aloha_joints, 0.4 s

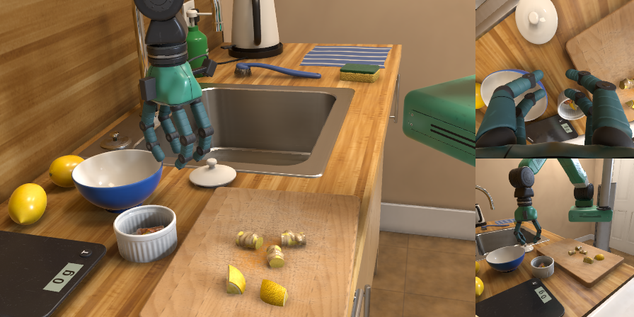R joints -63 47 85 0 47 -136, 313 498 98, 0 0 -100, -95 -32 0, 34, tips 18 -25 147, 18 25 146, -18 24 146, -18 -25 147. Torso joints 907. Camera -474 777 459, 82 -40 -41, -46 -88 -6
[-1.100, 0.820, 1.490, -0.002, 0.826, -2.366, 0.27, 0.018, -0.025, 0.147, 0.018, 0.025, 0.146, -0.018, 0.024, 0.146, -0.018, -0.025, 0.147, 0.907]

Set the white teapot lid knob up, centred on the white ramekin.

[-0.960, 0.795, 1.612, -0.008, 0.732, -2.502, 0.27, 0.018, -0.025, 0.146, 0.018, 0.026, 0.146, -0.018, 0.025, 0.146, -0.018, -0.025, 0.147, 0.907]
